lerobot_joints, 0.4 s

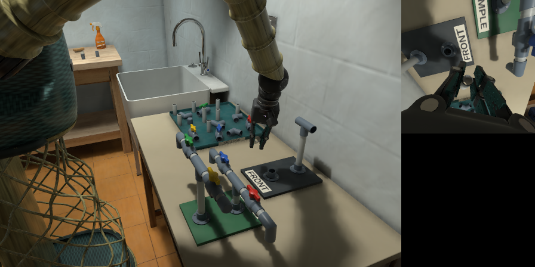R joints 125 29 15 99 -35 -37 -45, 743 -306 160, -5 16 -99, -86 49 13, 21. Torso joints 753. Base. Camera 278 -1031 653, 30 82 -48, 94 -35 -2
{"j1.pos": 124.8, "j2.pos": 29.3, "j3.pos": 14.8, "j4.pos": 98.7, "j5.pos": -35.1, "j6.pos": -37.0, "j7.pos": -44.5, "grip.pos": 18, "t1.pos": 753.2, "forward.pos": 0.0, "left.pos": 0.0, "turn_left.pos": 0.0}

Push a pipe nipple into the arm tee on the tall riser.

{"j1.pos": 121.3, "j2.pos": 44.5, "j3.pos": 23.2, "j4.pos": 92.1, "j5.pos": -36.4, "j6.pos": -39.8, "j7.pos": -66.4, "grip.pos": 0, "t1.pos": 753.1, "forward.pos": 0.0, "left.pos": 0.0, "turn_left.pos": 0.0}
